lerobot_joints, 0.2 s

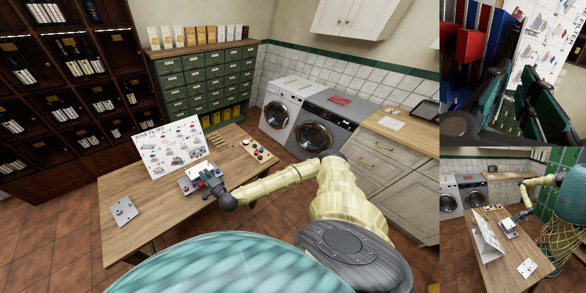R joints 52 57 80 135 -34 71 9, 599 -134 125, 95 20 -25, 24 5 97, 18. Torso joints 820. Base. Camera 126 -32 812, 66 -27 -70, -38 -92 0
{"j1.pos": 52.3, "j2.pos": 57.0, "j3.pos": 80.3, "j4.pos": 135.1, "j5.pos": -33.5, "j6.pos": 71.1, "j7.pos": 8.5, "grip.pos": 16, "t1.pos": 820.2, "forward.pos": 0.0, "left.pos": 0.0, "turn_left.pos": 0.0}

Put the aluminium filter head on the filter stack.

{"j1.pos": 52.0, "j2.pos": 58.3, "j3.pos": 79.6, "j4.pos": 138.1, "j5.pos": -34.0, "j6.pos": 72.8, "j7.pos": 7.4, "grip.pos": 17, "t1.pos": 821.1, "forward.pos": 0.1, "left.pos": 0.0, "turn_left.pos": 0.0}
